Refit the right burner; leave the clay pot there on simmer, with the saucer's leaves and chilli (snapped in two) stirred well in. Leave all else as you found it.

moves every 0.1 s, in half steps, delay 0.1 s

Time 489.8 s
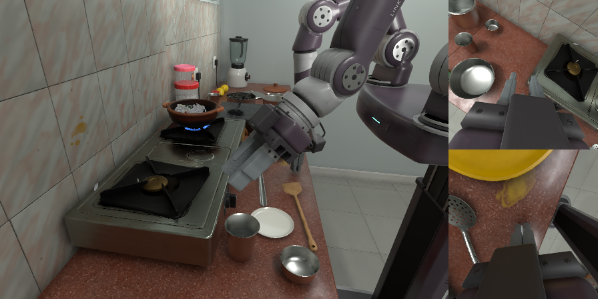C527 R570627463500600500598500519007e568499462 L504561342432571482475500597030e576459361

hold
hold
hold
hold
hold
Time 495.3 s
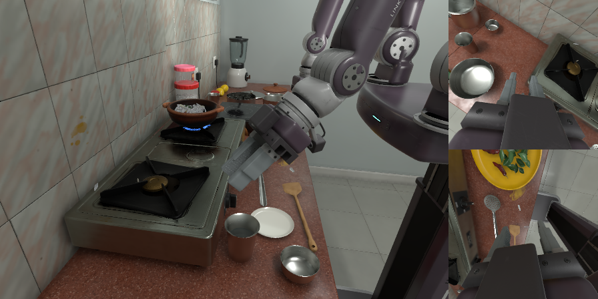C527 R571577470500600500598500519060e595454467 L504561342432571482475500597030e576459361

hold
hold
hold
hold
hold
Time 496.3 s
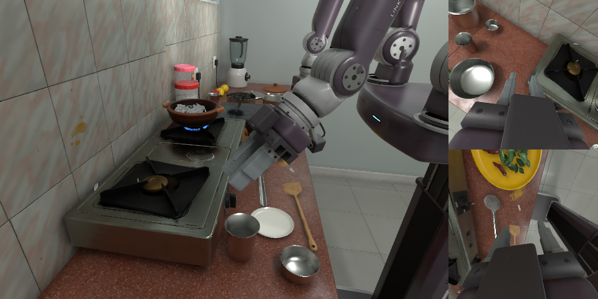C527 R571577470500600500598500519060e595454467 L504561342432571482475500597030e576459361

hold
hold
hold
hold
hold
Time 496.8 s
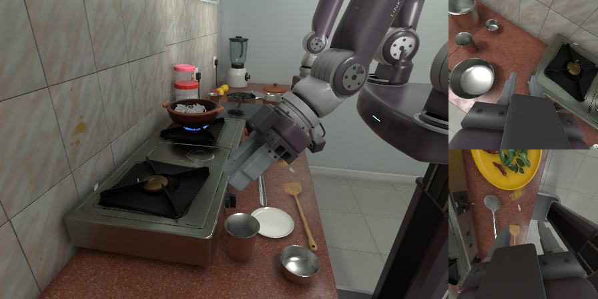C527 R571577470500600500598500519060e595454467 L504561342432571482475500597030e576459361

hold
hold
hold
hold
hold
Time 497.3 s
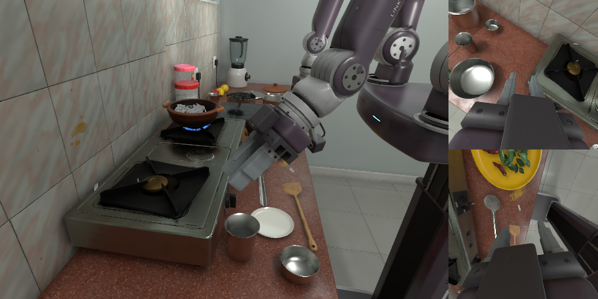C527 R571577470500600500598500519060e595454467 L504561342432571482475500597030e576459361

hold
hold
hold
hold
hold
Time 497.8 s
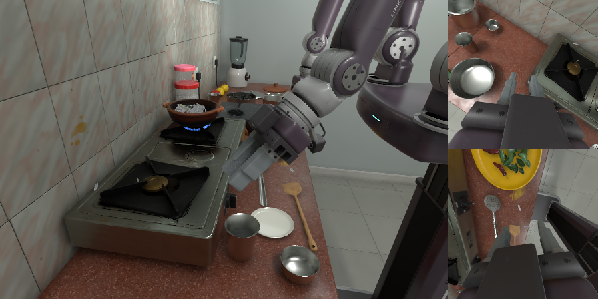C527 R571577470500600500598500519060e595454467 L504561342432571482475500597030e576459361

hold
hold
hold
hold
hold
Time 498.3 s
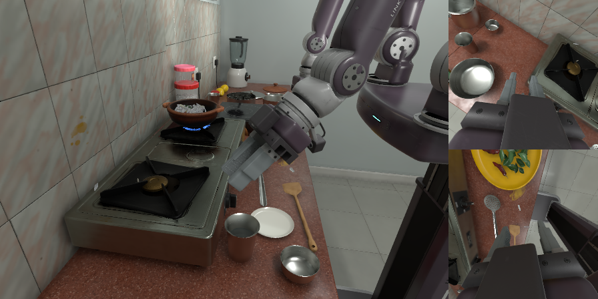C527 R571577470500600500598500519060e595454467 L504561342432571482475500597030e576459361

hold
hold
hold
hold
hold
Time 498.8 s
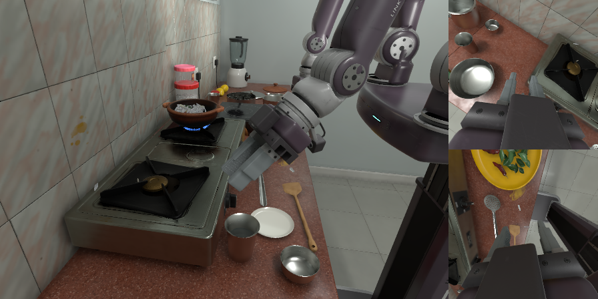C527 R571577470500600500598500519060e595454467 L504561342432571482475500597030e576459361

hold
hold
hold
hold
hold
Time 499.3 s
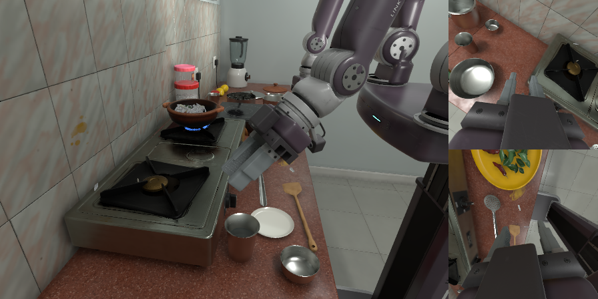C527 R571577470500600500598500519060e595454467 L504561342432571482475500597030e576459361

hold
hold
hold
hold
hold
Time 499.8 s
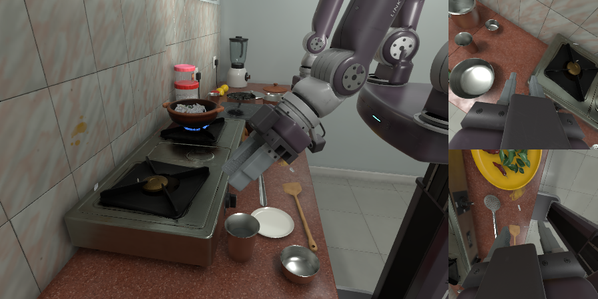C527 R571577470500600500598500519060e595454467 L504561342432571482475500597030e576459361

hold
hold
hold
hold
hold
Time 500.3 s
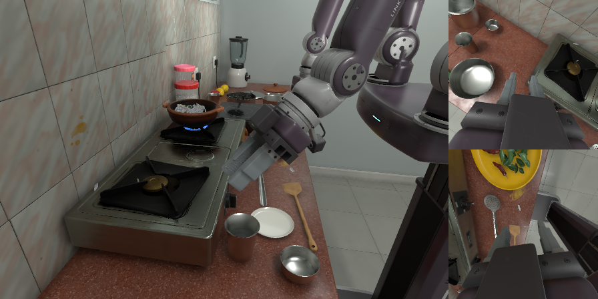C527 R571577470500600500598500519060e595454467 L504561342432571482475500597030e576459361

hold
hold
hold
hold
hold
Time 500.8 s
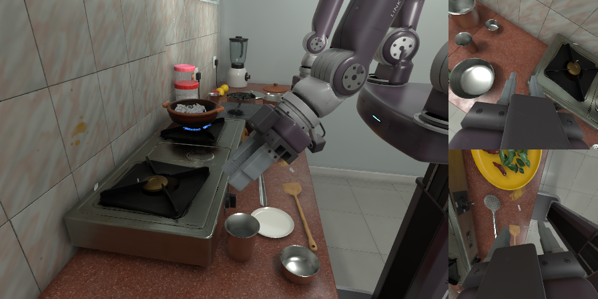C527 R571577470500600500598500519060e595454467 L504561342432571482475500597030e576459361

hold
hold
hold
hold
hold
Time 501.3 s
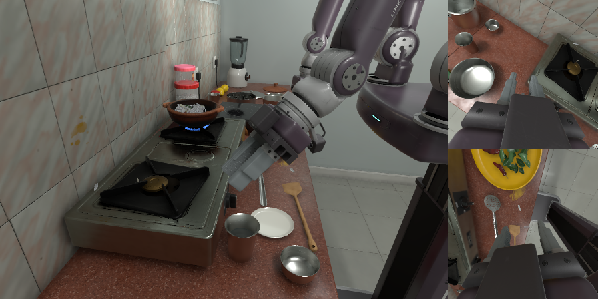C527 R571577470500600500598500519060e595454467 L504561342432571482475500597030e576459361

hold
hold
hold
hold
hold
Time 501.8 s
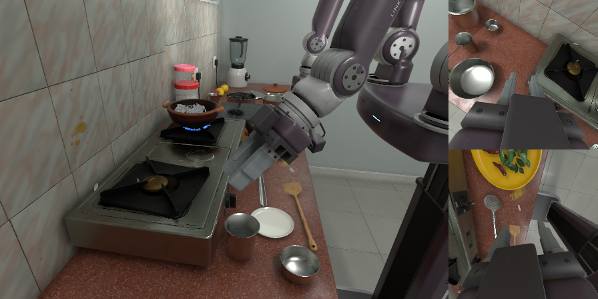C527 R571577470500600500598500519060e595454467 L504561342432571482475500597030e576459361

done
